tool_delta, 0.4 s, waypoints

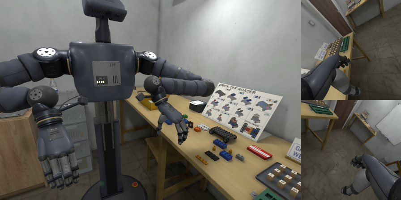R -228 328 320, 0 100 0, 66 0 -75, 78, tips 15 0 124, 21 93 126, 4 93 126, -13 94 122, -28 95 107. L 87 316 486, -1 100 0, -81 0 58, 84, tips 15 3 124, 21 -96 125, 4 -96 125, -13 -97 121, -28 -97 106. Base. Camera 477, 1 32 95, 100 -3 0

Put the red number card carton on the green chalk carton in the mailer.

R500500500500500500501t500500500i500499500r500500500l500500500 L380394518500500462499t500500500i500500500m500500500r500500500l500501500 B500500500
